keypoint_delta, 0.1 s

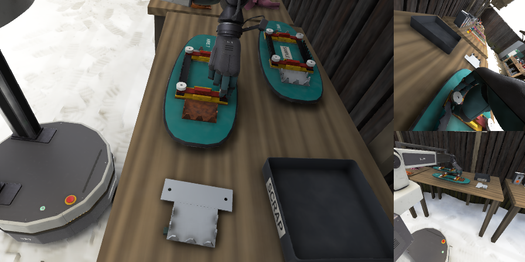R 121 418 545, -1 100 1, -7 1 -100, 20, tips 15 29 122, 24 64 123, 6 64 123, -8 29 69, -16 30 60. Base. Camera 1338, 8 73 68, 99 -10 0

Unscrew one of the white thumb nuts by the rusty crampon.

R499500502489500482514499516t502513496i498491498m500493497r500499496l501500500 B500500500
